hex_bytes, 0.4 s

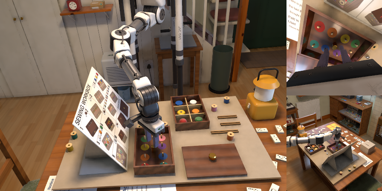R -26 693 694, 0 100 0, -62 0 79, 35. Base. Camera 789, -5 56 83, 100 9 0

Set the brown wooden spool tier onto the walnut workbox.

7E08179B6800800800AE4800800800
